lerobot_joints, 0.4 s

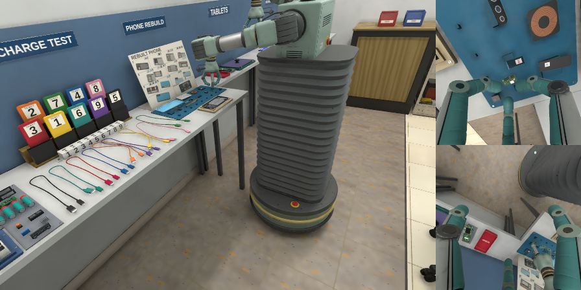R joints 103 53 -76 123 -119 133 114, 380 -247 1081, 0 0 -100, 0 100 0, 142, tips 0 -82 147, 71 41 147, -71 41 147. L joints 79 15 -91 83 -135 104 44, 533 48 836, 1 4 -100, 99 16 2, 25, tips 0 22 133, 17 -10 132, -18 -10 132. Torso joints 349. Base. Camera -298 1200 1310, 49 -68 -54, -84 -54 -8
{"right_j1.pos": 103.3, "right_j2.pos": 53.5, "right_j3.pos": -76.3, "right_j4.pos": 123.4, "right_j5.pos": -118.8, "right_j6.pos": 133.4, "right_j7.pos": 114.4, "right_grip.pos": 100, "right_thumb_x.pos": 0.0, "right_thumb_y.pos": -81.8, "right_thumb_z.pos": 146.7, "right_index_x.pos": 70.7, "right_index_y.pos": 40.8, "right_index_z.pos": 146.7, "right_middle_x.pos": -70.7, "right_middle_y.pos": 40.8, "right_middle_z.pos": 146.7, "left_j1.pos": 79.1, "left_j2.pos": 15.3, "left_j3.pos": -91.1, "left_j4.pos": 82.7, "left_j5.pos": -134.5, "left_j6.pos": 104.5, "left_j7.pos": 44.3, "left_grip.pos": 18, "left_thumb_x.pos": 0.0, "left_thumb_y.pos": 21.6, "left_thumb_z.pos": 132.7, "left_index_x.pos": 17.2, "left_index_y.pos": -9.9, "left_index_z.pos": 132.5, "left_middle_x.pos": -17.6, "left_middle_y.pos": -9.9, "left_middle_z.pos": 132.4, "t1.pos": 349.3, "forward.pos": 0.0, "left.pos": 0.0, "turn_left.pos": 0.0}

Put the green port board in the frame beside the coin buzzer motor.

{"right_j1.pos": 103.3, "right_j2.pos": 53.5, "right_j3.pos": -76.3, "right_j4.pos": 123.4, "right_j5.pos": -118.8, "right_j6.pos": 133.4, "right_j7.pos": 114.4, "right_grip.pos": 100, "right_thumb_x.pos": 0.0, "right_thumb_y.pos": -81.8, "right_thumb_z.pos": 146.7, "right_index_x.pos": 70.7, "right_index_y.pos": 40.8, "right_index_z.pos": 146.8, "right_middle_x.pos": -70.7, "right_middle_y.pos": 40.8, "right_middle_z.pos": 146.8, "left_j1.pos": 78.4, "left_j2.pos": 15.6, "left_j3.pos": -90.3, "left_j4.pos": 81.8, "left_j5.pos": -132.8, "left_j6.pos": 102.6, "left_j7.pos": 40.3, "left_grip.pos": 15, "left_thumb_x.pos": 0.0, "left_thumb_y.pos": 20.5, "left_thumb_z.pos": 132.5, "left_index_x.pos": 15.6, "left_index_y.pos": -8.8, "left_index_z.pos": 132.3, "left_middle_x.pos": -16.1, "left_middle_y.pos": -10.0, "left_middle_z.pos": 132.1, "t1.pos": 349.3, "forward.pos": 0.0, "left.pos": -0.1, "turn_left.pos": 0.0}
